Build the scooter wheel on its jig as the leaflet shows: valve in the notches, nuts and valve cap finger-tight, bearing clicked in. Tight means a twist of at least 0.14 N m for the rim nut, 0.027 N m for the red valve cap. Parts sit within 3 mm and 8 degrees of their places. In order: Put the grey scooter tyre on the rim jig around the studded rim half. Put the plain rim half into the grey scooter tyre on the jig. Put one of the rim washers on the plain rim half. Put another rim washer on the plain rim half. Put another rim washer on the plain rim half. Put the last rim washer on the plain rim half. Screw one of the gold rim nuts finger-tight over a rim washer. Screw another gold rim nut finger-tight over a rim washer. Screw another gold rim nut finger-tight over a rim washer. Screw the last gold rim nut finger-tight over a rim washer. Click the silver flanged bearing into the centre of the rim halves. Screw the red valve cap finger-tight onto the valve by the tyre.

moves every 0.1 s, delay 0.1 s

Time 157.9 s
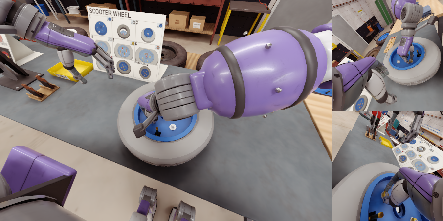C555 R488585302500600501442500581005t513532624i519559625m507545563r490543556e575513280 L448554321500600500407500464060t515491624i521415625m504416625r488415622e378530263 E519555

Rt501499500i500502500
Rt501499500i500502500
R500500500t502495500i500505500m500499502r500499501
Rt503495499i498505500m500499506r500498505
Rt503497500i497504500m500498507r500497507
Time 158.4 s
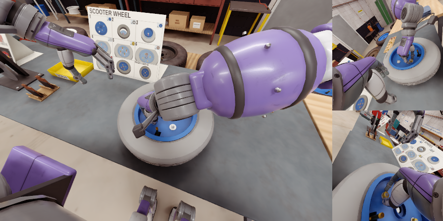C555 R488585302500600500441500581011t513527624i519563625m507544564r490543557e574514281 L448554321500600500407500464060t515491624i521415625m504416625r488415622e378530263 E519555

Rt501500500m500499507r500498507
R500498500i498501500m500500506r500499505
R500488500t500501500
R501476501i499501500r500500502
R506465502e508472489
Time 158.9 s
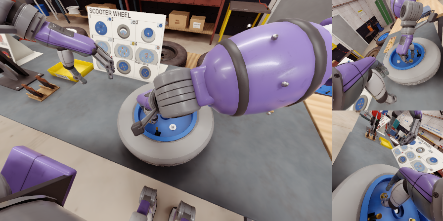C555 R488582302500600500442500581013t515526624i516566625m507543573r490540565e575512280 L448554321500600500407500464060t515491624i521415625m504416625r488415622e378530263 E519555

R513461505500498500500
R528473510500496500500
R543489516500494500500
R551498518500492500500
R553500519500492501500e539506470
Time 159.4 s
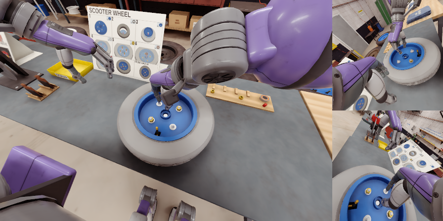C555 R502568307500600501436499577014t515526624i516567625m507543574r490540566e587502271 L448554321500600500407500464060t515491624i521415625m504416625r488415622e378530263 E519555

R551501519500492501500
R551500519501492500500
R551501519501492500500
R551501519500492500500
R552503519500492500500
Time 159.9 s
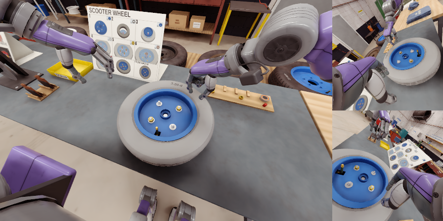C555 R530568318498600501425498567014t515526624i516567625m507543574r490540566e605509256 L448554321500600500407500464060t515491624i521415625m504416625r488415622e378530263 E519555

R550505518500492499500
R550509518500492499500e508517492
R550513518501492500500e505518496
R550515518501493500500e503517498
R548515517500493500500
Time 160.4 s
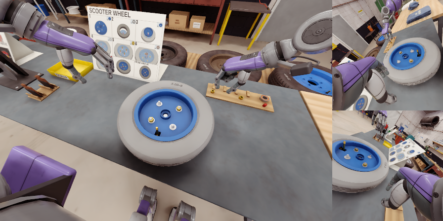C555 R557573327497600501417497555014t515526624i516567625m507543574r490540566e611520249 L448554321500600500407500464060t515491624i521415625m504416625r488415622e378530263 E519555

R548514518500492500500
R548515518501492499500
R549515518501493499500
R546517517500493500500
R534525512500495500500
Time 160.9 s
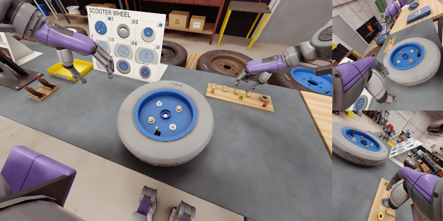C555 R584581337496600501410496543014t515526624i516567625m507543574r490540566e608529255 L448554321500600500407500464060t515491624i521415625m504416625r488415622e378530263 E519555

R520530507500497499500
R509522503
R503510502
hold
hold
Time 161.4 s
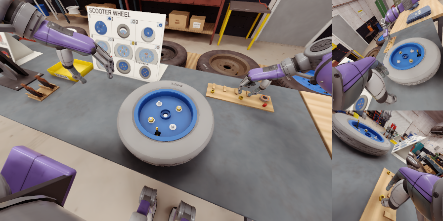C555 R592591340496600501408496539014t515526624i516567625m507543574r490540566e601535263 L448554321500600500407500464060t515491624i521415625m504416625r488415622e378530263 E519555

hold
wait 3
R499499500
Re501496499
hold
hold
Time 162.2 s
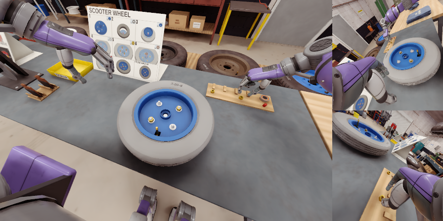C555 R591590340496600501408496539014t515526624i516567625m507543574r490540566e601534263 L448554321500600500407500464060t515491624i521415625m504416625r488415622e378530263 E519555

R501506501501499500500
R501512502501498500500
R501515501500498500500
R500513501
R500509500
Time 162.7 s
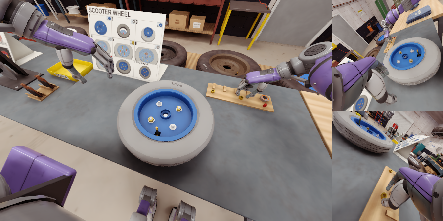C555 R592595340496600502407496537014t515526624i516567625m507543574r490540566e599537264 L448554321500600500407500464060t515491624i521415625m504416625r488415622e378530263 E519555

R500506500
R500504500
hold
R500502500
Rt500501500
Rt500502500i500498500
Rt500504500i500496500
hold
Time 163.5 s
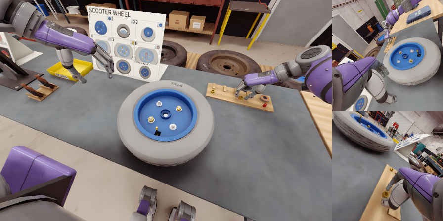C555 R592597340496600502407496537013t515527624i516567625m507543574r490540566e599538265 L448554321500600500407500464060t515491624i521415625m504416625r488415622e378530263 E519555

Rt500505500i500496500
Rt500505500i500496500
Rt500505500i500496500
Rt500506500i500495500
Rt500506499i501495500
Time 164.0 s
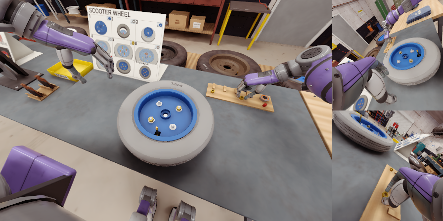C555 R592597340497600502407496537007t515530625i516561625m507543574r490540566e599538265 L448554321500600500407500464060t515491624i521415625m504416625r488415622e378530263 E519555

Rt500504499i500498499
Rt500508498i501494498m500500499r500500499
Rt501512496i502490496m500500497r500500497
Rt501514496i502489496
R499501500t501514496m500500497r500500497
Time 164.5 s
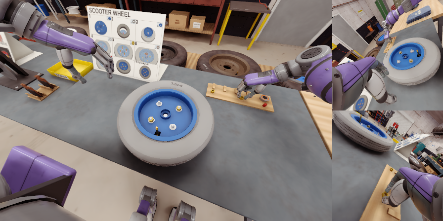C555 R592597340497600502407496537005t515531625i516559625m507544572r490540564e599538265 L448554321500600500407500464060t515491624i521415625m504416625r488415622e378530263 E519555

R499497500m500500497r500500497
R500490500m500500497
R500478500i502489496m500500497r500500497
R496469499500499501500
R482469496500496501500m500500497r500501497e509482492
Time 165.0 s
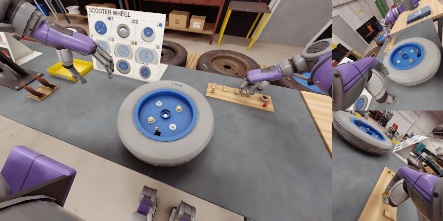C555 R591591340496600502407496537004t515532625i516559625m507544568r490540560e600536264 L448554321500600500407500464060t515491624i521415625m504416625r488415622e378530263 E519555

R466474493500494500500
R456479491500492500500t502513496m500500497r500501498
R452482491500492500500
R453484491500492501500m500501498r500501499e500490500
R452484491500491501500
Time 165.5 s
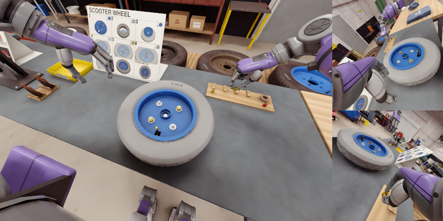C555 R571578336496600501403496525004t515532624i517559625m507544564r490541557e604528260 L448553321500600500407500464060t515491624i521415625m504416625r488415622e378530263 E519555

R452484491500491501500
R450484490500491501500t502512497r500501499
R451485490500491500500e490491510
R450486490500491500500e486489514
R450492490500491500500e484493515
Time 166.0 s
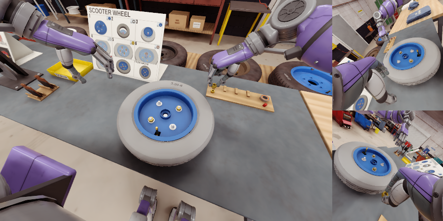C555 R544569331496600501400496508005t515532625i517559625m507545563r490543556e600523264 L448554320500600500407500464060t515491624i521415625m504416625r488415622e378530263 E519555

R449496490500491501500e482497516
R448500490499491501500e479499517
R448499490500491501500e477498517
R448500490500491500500e474500518
R450501490500491500500e472501518
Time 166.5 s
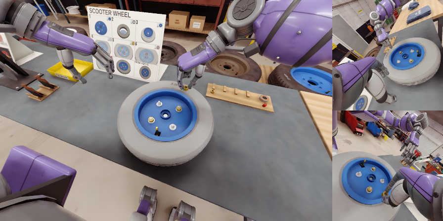C555 R517568325496600500400496491005t515532625i517559625m507545563r490543556e590522273 L448554321500600500407500464060t515491624i521415625m504416625r488415622e378530263 E519555

R450503490500491500500e470502517
R454506491500492501500e469502516
R471520495500495501500e480509510
R488531498
R497525499
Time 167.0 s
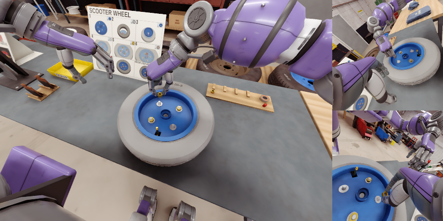C555 R495574321496600499402496478005t515532625i517559625m507545563r490543556e575523281 L448554321500600500407500464060t515491624i521415625m504416625r488415622e378529263 E519555

R499511500
R500503500
Rt503512496
hold
hold
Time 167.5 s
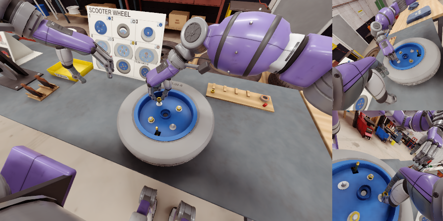C555 R495579321495600499402495478005t516532625i517559625m507545563r490543556e574527282 L448553321500600500407500464060t515491624i521415625m504416625r488415622e378530263 E519555

R500501500
R500502500500499499500
R499503501
R499503501
R500504500
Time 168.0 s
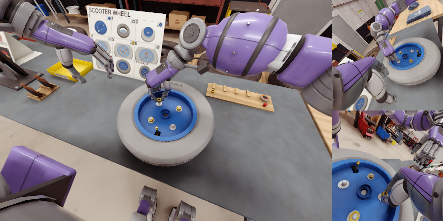C555 R494580321496600499403496477005t517532624i517559625m507545563r490543556e574527282 L448554321500600500407500464060t515491624i521415625m504416625r488415622e378530263 E519555

R500504500
R500504500
R500505500
R500505500
R500505500500504500500
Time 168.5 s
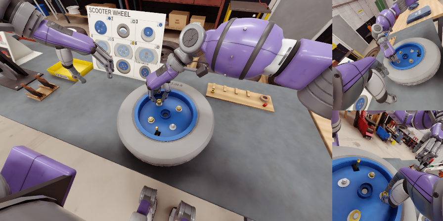C555 R494582321496600499403496478005t517532624i517559625m507545563r490543556e573528282 L448554321500600500407500464060t515491624i521415625m504416625r488415622e378530263 E519555

R501503500500522500500e516488493
R501501500501540500500e521467490
R501501500501539500500
R500501499500529501500t501512497i501489497e503462493
R500501500500525501500
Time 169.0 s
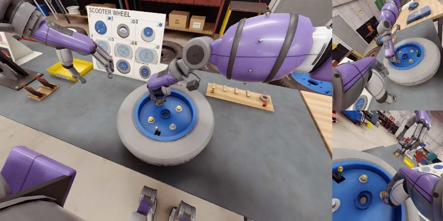C555 R495583322497600502404497527005t517532624i517559625m507545563r490543556e580518279 L448553321500600500407500464060t515491624i521415625m504416625r488415622e378530263 E519555

R500501500500524501500e481452496
R500501499500517501500
R500501499500507500500
hold
hold
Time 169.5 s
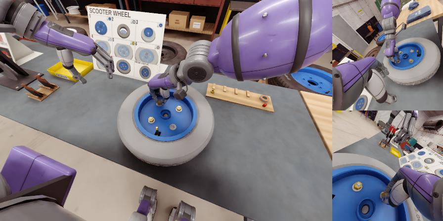C555 R495583322496600503416495554005t515532624i516559625m507545563r490543556e574500277 L448554321500600500407500464060t515491624i521415625m504416625r488415622e378530263 E519555

Rt502511497
Rt501505499i501495499
Rt500499500i500501500
Rt500499500
Rt500498500i499502500
Rt500498500
Rt500496500i499504500
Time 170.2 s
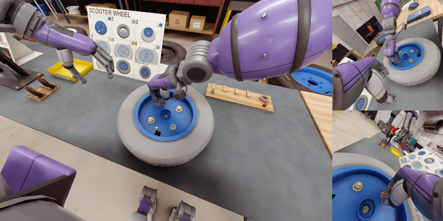C555 R495584322497600503416496553008t515530625i516561626m507545563r490543556e574500277 L448554321500600500407500464060t515491624i521415625m504416625r488415622e378530263 E519555

Rt500498500i500503500
Ri500503500m500498503r500499504
Rm500497505r500499505
Rm500500505r500499505
R501501493499500499500m500500504r500499505
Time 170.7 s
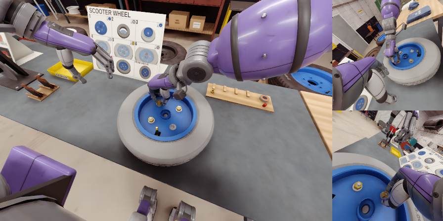C555 R495584322497600503416496553011t515528625i515565626m507542567r490542560e574500277 L448554321500600500407500464060t515491624i521415625m504416625r488415622e378530263 E519555

R502503485498500497500r500499505e504500498
R507502495498500497500m499500502r500499504e513513499
R513501513t500501500i500498499m499500502e517525501
R507501523m500500502
R492501521i499494499m500500502
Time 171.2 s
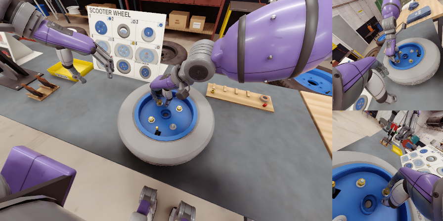C555 R498584322500600500415500553013t515528625i515569626m506543571r490541565e578504277 L448554321500600500407500464060t515491624i521415625m504416625r488415622e378530263 E519555

R480500503m500500502
R479500485i499500500m500500502e489497504
R492500478i499505501m500501502e502496498
R509499480500500500500t506505499e513497493
R519499496t503504499i500501500e517500492
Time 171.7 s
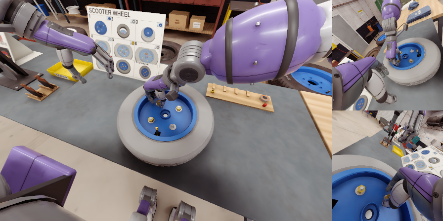C555 R492585319500600500415500553013t514527625i515565626m506543574r490541566e575506279 L448554321500600500407500464060t515491624i521415625m504416625r488415622e378530263 E519555

R520500516e513508496
R507501524e499509503
R491501521i500494499
R480500503
R480499485t500499500i500502500
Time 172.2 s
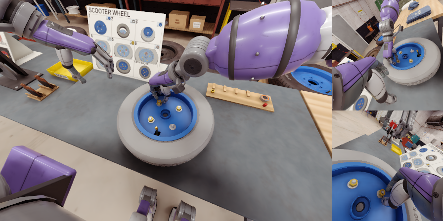C555 R495584325500600500415500553008t515529624i516560625m506544574r490541566e576509278 L448554320500600500407500464060t515491624i521415625m504416625r488415622e378530263 E519555

R492500477i499505501
R508500478t505505500
R519499496t503505500e521507492
R521500516t501502500
R508501524
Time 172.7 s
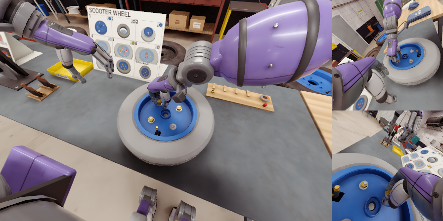C555 R496584319500600500415500553012t515529624i515568626m506544574r490541566e579507277 L448553321500600500407500464060t515491624i521415625m504416625r488415622e378530263 E519555

R491501521i500494499
R480500503t499499500
R480500485i500501500
R492500477e498488498
R508500479t506505500e511489492
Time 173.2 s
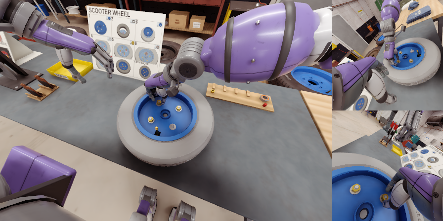C555 R492584321501600500415500553016t510523625i515564625m506544574r490541566e575510279 L448554321500600500407500464060t515491624i521415625m504416625r488415622e378530263 E519555

R519500497e515497492
R520501515t501501500e511506496
R508500524e499509503
R491501521i499494499e488508508
R480500503e482498508
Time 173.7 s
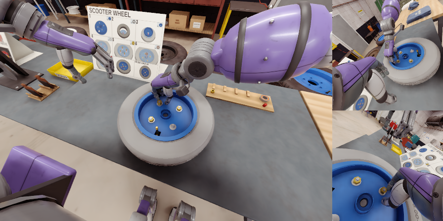C555 R497585324500600500415500553012t515528625i515566626m506544574r490541566e579510277 L448554321500600500407500464060t515491624i521415625m504416625r488415622e378530263 E519555

R480500484
R492499478i499505501
R508499480t506505499
R519500496t503505499
R521500515t500501500
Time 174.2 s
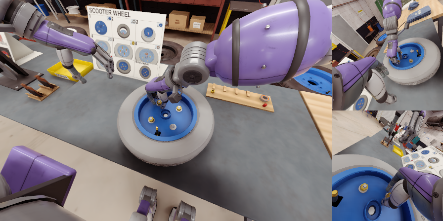C555 R495584318500600501415500553011t515528624i515565626m506544574r490541566e577507278 L448554321500600500407500464060t515491624i521415625m504416625r488415622e378530263 E519555

R508501524
R492501521i500494498e486505508
R480500503i500497499e481496508
R479499485i500501500e487489503
R492500478i499506502e497488498
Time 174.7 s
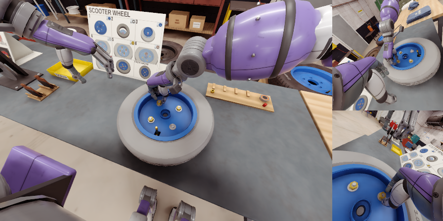C555 R493584324501600500415500553011t511526625i516561624m506544574r490541566e575509279 L448554321500600500407500464060t515491624i521415625m504416625r488415622e378530263 E519555

R508500479t506505499i500503501e511490492
R519499496t504505499i500501500e515497492
R521500515t501501500
R515501519
R508501510i499494499
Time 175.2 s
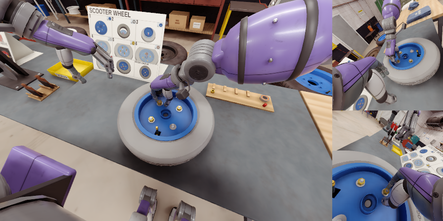C555 R499584322500600501415500553013t516529624i515570626m506544574r490541566e579507277 L448554321500600500407500464060t515491624i521415625m504416625r488415622e378530263 E519555

Ri500495499
Ri500499500
hold
R493500505
R483500511
